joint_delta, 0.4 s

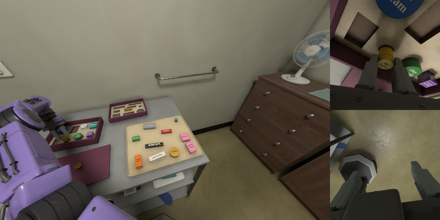R joints 153 -1 -41 78 48 -98 -10, 486 -470 304, 0 0 -100, 0 -100 0, 94. L joints 144 66 -37 43 21 -109 -144, 250 738 60, -15 -34 -93, 92 -40 0, 28. Torso joints 651. Base. Camera 128 35 596, 70 31 -65, 40 -92 0

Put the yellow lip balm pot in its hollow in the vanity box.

L488507511499493512494495 B500500500
